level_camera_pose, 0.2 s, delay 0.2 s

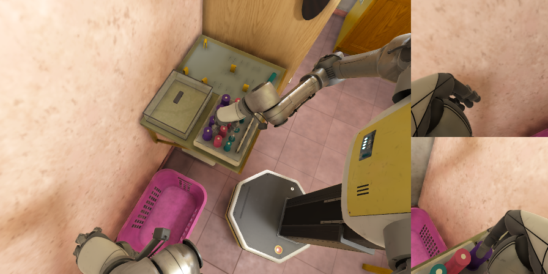R 96 805 350, -1 100 -6, -100 -1 -4, 20, tips 15 26 134, 17 76 135, 7 48 69, -11 46 62. L -180 570 -40, 0 100 0, 94 0 -35, 104, tips 9 10 133, 25 -112 135, 6 -113 135, -11 -113 131. Base. Camera 950, 3 93 37, 100 -3 0
R524701337499600494400499496020t500500500i500500500m500500500r500500500 L455643240500600500594500465104t500500500i500500500m500500500r500500500 B500500500

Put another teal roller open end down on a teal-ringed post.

R540699355500599514400500499021t500499500m499500509r500497509 L455642240500600500594500465104
